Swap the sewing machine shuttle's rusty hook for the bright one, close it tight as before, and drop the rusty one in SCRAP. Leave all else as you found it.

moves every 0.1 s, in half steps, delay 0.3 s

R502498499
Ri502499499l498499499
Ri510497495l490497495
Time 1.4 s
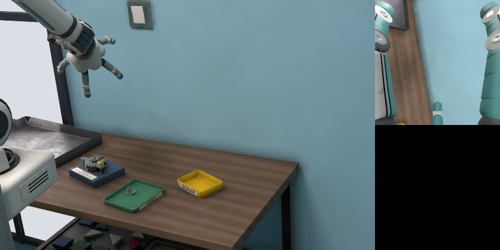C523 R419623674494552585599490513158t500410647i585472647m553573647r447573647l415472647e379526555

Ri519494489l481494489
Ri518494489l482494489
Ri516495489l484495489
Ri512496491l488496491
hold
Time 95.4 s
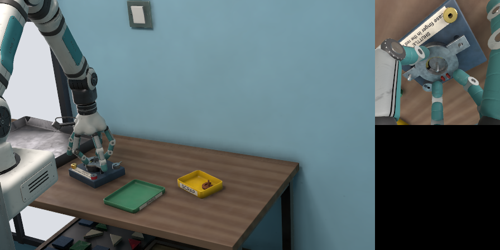C523 R411698676500600500573500569050t500468646i594469643m519527646r480527646l405469642e394555615

hold
hold
hold
hold
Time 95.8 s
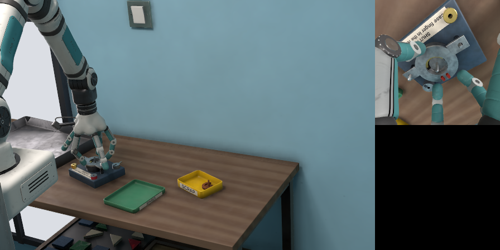C523 R411698676500600500573500569063t500461647i612464630m523532647r477532647l388464630e394555615

R503498497
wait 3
R500484497t500504500m498497500r502497500
R500470497500496500500t500507500m496494500r504494500
R495470497500480500500t500510500m494492500r506492500
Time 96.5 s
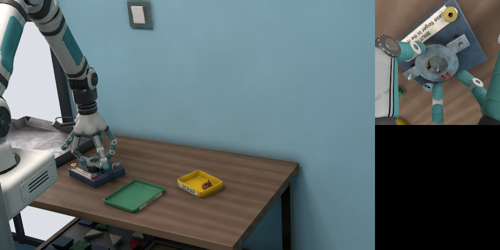C523 R411698676500600500573500569064t500460647i613464629m524532647r477532647l387463629e394555615

R489482499500460500500t500511500m493491500r506491500
R480492501500438500500t500511500m493490500r507490500
R474496500500422500500t500504499i499500500m497496499r502497499l501500501
R472498500501412502500t500515493i497501503m492488494r508489494l503501503
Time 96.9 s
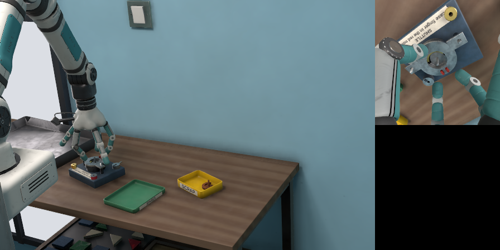C523 R411693675500600500568500573052t500467647i613464629m520528647r480528647l387463629e393552612

R472502500501410502500t500502500i500500499m499498500r501498500l501500500
R470504501500410500500t500503499i501500500m498497499r502497499
R467506501500410500500t500511494i498501502m493491495r507491495l501501501
R466508500500416500500t500497502i502499498m501501502r500501502l497499497
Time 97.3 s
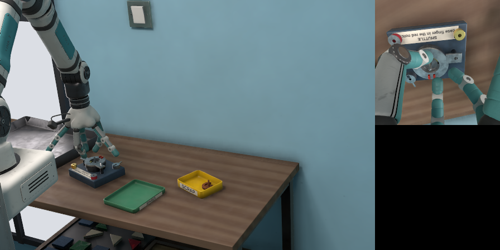C523 R405693676500600500520500598030t500478645i612464630m514519645r486519645l388463630e391551612

R469510500500428500500t500503499i500500499m498497499r502497499l497499497
R474508500500450500500t500491505i502499498m504506504r496505504
R479506499500470500500l496499496
R489504499501486502500l497499498
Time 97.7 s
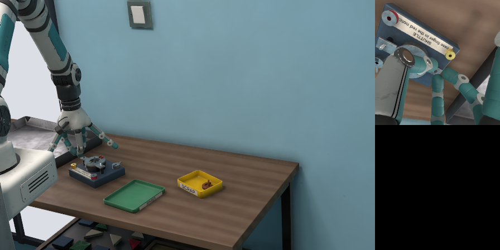C523 R398694677500600500456500590012t500487641i611464631m509512643r491512643l391465633e387552614

hold
R502498496500500500500l496499496
Rl497499497
hold
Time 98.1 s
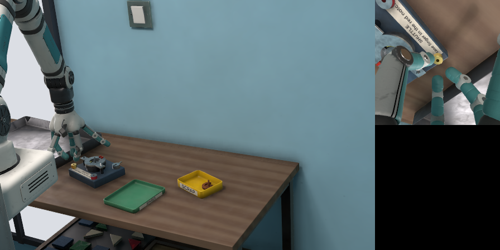C523 R393696677500600500434500575026t500479646i614463629m512517646r488517646l391464632e385553615

hold
R500504500500486500500
R500512500500474500500
R500520500500480500500
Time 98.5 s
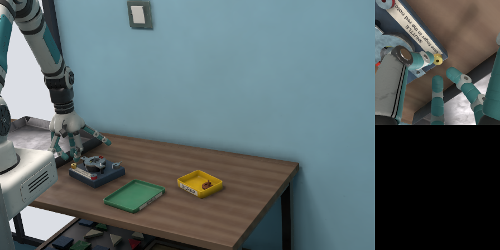C523 R394696677500600500434500575027t500478646i613463629m513517647r487517646l387463629e385553615

R502524499501490502500
R502522499
R502518499
R500510497
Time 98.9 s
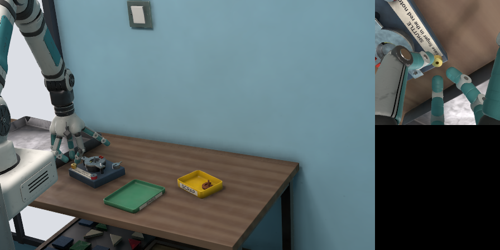C523 R393699677500600500425500566027t500478646i613463629m513517647r487517646l387463629e385555616

hold
hold
Rt500501500m499499500r501499500
Rt500505500m497496500r503496500
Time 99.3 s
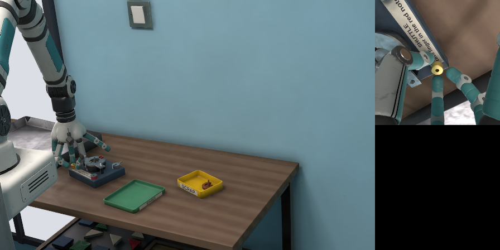C523 R393703677499600500424500565027t500478646i613463629m513517647r487517646l387463629e386557619

hold
Rt500505500m497496500r503496500
Rt500505500m497495500r503496500
Rt500505500m497496500r503496500
Rt500503498i499500501m498497498r502497498l501500501
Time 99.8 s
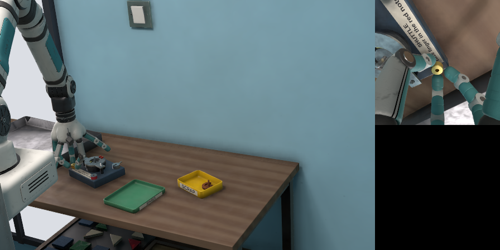C523 R393703677499600500424500565019t500483646i613463629m510514647r490514647l387463629e386557619

Rt500506495i496501503m496495495r504495495l506502505
Rt500510493i493502506m494492494r505492494
Rm495493495r505493495l506502505
Ri494502505l506502505
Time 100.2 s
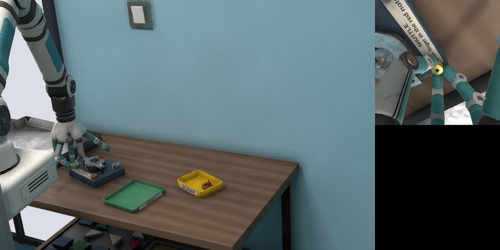C523 R393703677499600500424500565014t500485647i613463629m509512647r491512647l387463629e386557619

Ri494502505l506502505
Rt500509495i494502505l506502504
Ri494502504l506502504
Ri495502504l506502504
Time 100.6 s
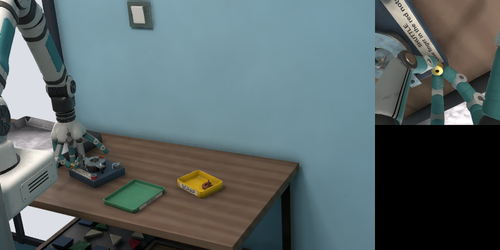C523 R393703677499600500424500565013t500485646i606466635m508511646r492511646l395466636e386557619

R500496497i497501502l507502504
R500486497i497501502l507502504
R503476497500498500500i500500499l506502503
R511470494500480500500l505502503
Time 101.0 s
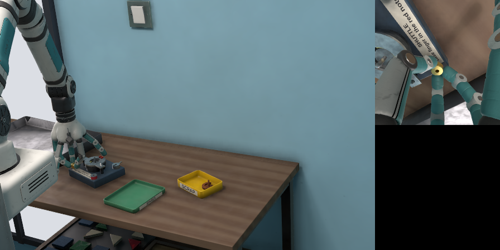C523 R393703677499600500424500565013t500485646i599468640m508511646r492511646l402468640e386557619

R517472489500458500500
R527474486500434500500
R533478480500416500500
R537478479500408500500
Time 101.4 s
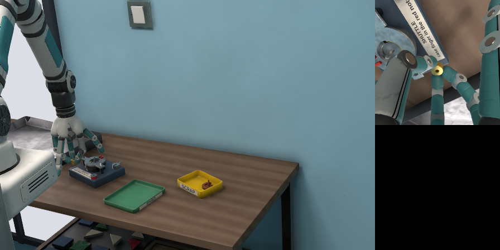C523 R395698677500600500418500557013t500485646i595469643m508511646r492511646l409470644e386555616

R539482478500406500500
R541484477500406500500
R542486476500406500500
R543486477502408499500
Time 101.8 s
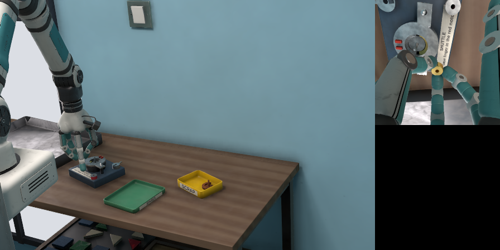C523 R402694673499600500400499498013t500485646i595469643m508511646r492511646l410471645e389551612

R548488476502414499500
R543492477499430498500
R535494479499454498500
R523496487500476500500
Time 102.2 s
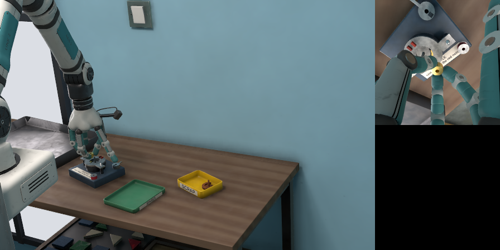C523 R411691669500600500424500435013t500485646i595469643m508511646r492511646l410471645e393549609

hold
R503498497500498500500
hold
hold
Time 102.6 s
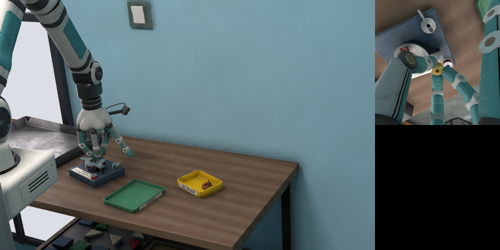C523 R417691665500600500447500415013t500485646i595469643m508511646r492511646l410471645e396548606

R500508497
R500518497
R500520497
R500516497
R500512497
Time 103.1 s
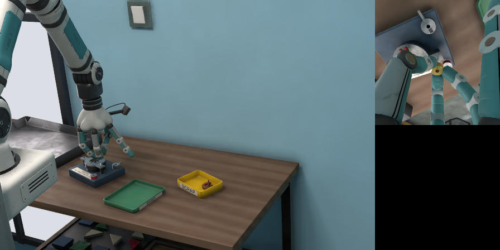C523 R417691665500600500447500415013t500485646i595469643m508511646r492511646l410471645e396548607

R500510497
hold
R502500499
Rm497493496r504493496
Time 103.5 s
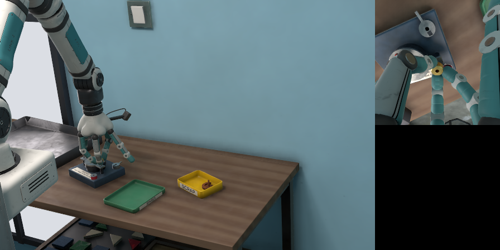C523 R417695665500600499447500415013t500485646i595469643m508511646r492511646l410471645e397550609

hold
R502498499501504502500
R502498499501522502500
R503496497500546500500
R502498499502574499500
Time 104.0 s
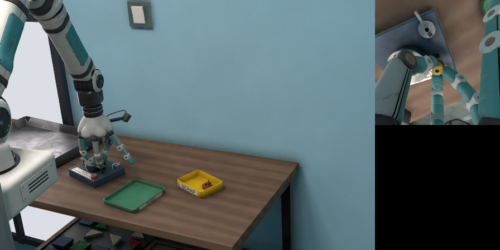C523 R417696665500600499447500415013t500486646i595469643m508511646r491512646l410471645e397551610

R502498499502596499500
R502496496500606500500
R503498497500606500500
R502498499500606500500
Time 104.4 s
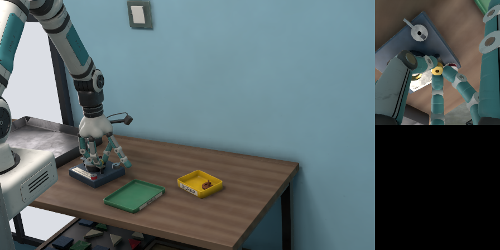C523 R417696665500600500423500437013t500486645i595469643m509511646r492512646l410471645e397551609

R500498497500606500500m495493495
R502498496500606500500
R502498496500606500500
R502498499500606500500
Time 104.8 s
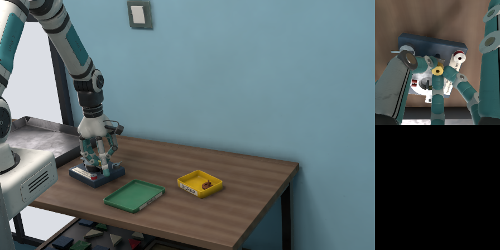C523 R417696665500600500401500510013t500486645i595469643m509511646r492512646l410471645e397551609

R500498497500606500500
R502498496500606500500
R502498496500606500500
R500498497500606500500
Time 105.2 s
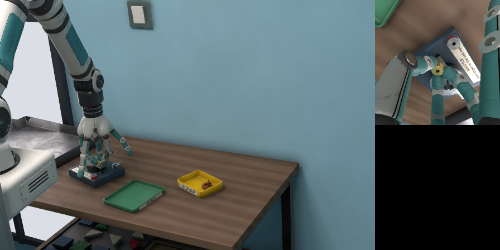C523 R417696665500600500437500578013t500486645i595469643m509511646r492512646l410471645e397551609

R500498497500606500500
R502498496500606500500
R503498497501606502500
R502498499501606502500
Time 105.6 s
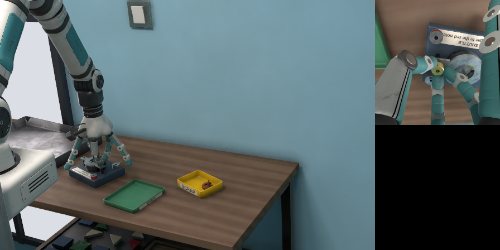C523 R417696665500600500511500599013t500486645i595469643m509511646r492512646l410471645e397551609

R500496497500606500500
R500496497500606500500m494494496
R500498497500606500500
R502498499500606500500
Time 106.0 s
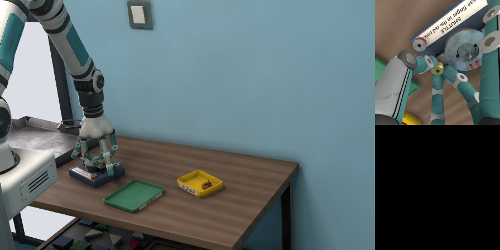C523 R417696665500600500579500562013t500486645i595469643m509511646r492512646l410471645e397551609

R502498499500606500500
R500498497500606500500
R500498497500606500500
R500498497502606499500
